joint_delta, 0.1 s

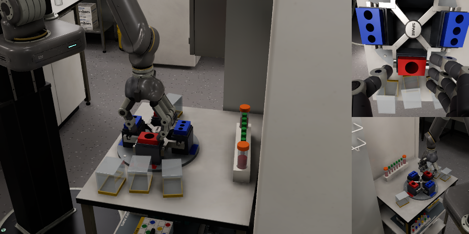R joints -6 36 -1 115 -6 33 -30, 545 51 964, 1 1 -100, 90 43 1, 71, tips 0 -48 176, 30 46 178, 0 47 178, -30 46 178. Torso joints 886. Base. Camera 1343 -735 1637, -57 65 -50, 76 65 -2

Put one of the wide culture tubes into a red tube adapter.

R478500494485490519511482t500512500i500488500m500488500r500488500 B500500500
